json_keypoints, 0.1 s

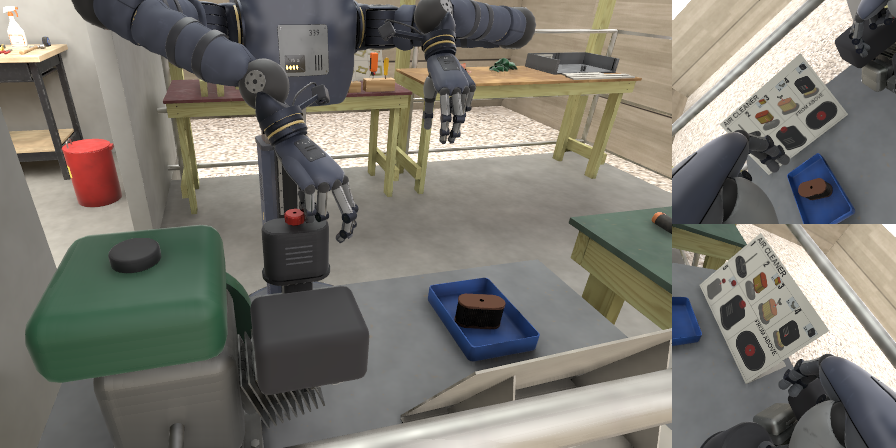R 637 -131 307, 0 0 -100, 89 46 0, 59, tips 18 15 124, 24 89 125, 7 89 125, -10 40 66, -22 39 60. L 496 154 389, 0 1 -100, -99 12 0, 72, tips 16 -3 125, 24 -90 126, 7 -90 125, -10 -40 66, -21 -39 59. Base. Camera 1202 -333 633, -82 32 -48, 36 93 2
{"right": {"points": [637.5, -131.6, 426.6, 602.1, -149.5, 306.7, 672.2, -113.0, 306.5], "thumb": [17.6, 15.2, 124.4], "index": [23.6, 89.4, 125.4], "middle": [6.7, 89.3, 125.5], "ring": [-10.1, 40.4, 66.0], "little": [-21.6, 38.9, 59.9]}, "left": {"points": [495.8, 152.5, 509.1, 450.6, 159.2, 389.0, 541.7, 148.0, 389.2], "thumb": [15.5, -3.1, 124.5], "index": [24.0, -90.0, 125.6], "middle": [6.7, -89.9, 125.4], "ring": [-10.2, -40.2, 66.0], "little": [-21.1, -38.8, 59.4]}, "base": [0.0, 0.0, 0.000]}

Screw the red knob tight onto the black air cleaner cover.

{"right": {"points": [642.2, -138.1, 425.4, 603.2, -158.3, 305.5, 680.5, -117.4, 305.4], "thumb": [6.6, 6.2, 123.4], "index": [23.6, 89.6, 125.4], "ring": [-10.2, 40.5, 65.5], "little": [-21.4, 38.9, 59.9]}, "left": {"points": [496.0, 151.0, 509.2, 450.7, 157.9, 389.1, 542.0, 146.7, 389.3], "thumb": [15.6, -3.2, 124.5], "index": [24.0, -90.1, 125.6], "middle": [6.6, -90.1, 125.4], "ring": [-10.3, -40.2, 65.5], "little": [-21.5, -38.7, 59.4]}, "base": [-0.1, 0.0, -0.001]}
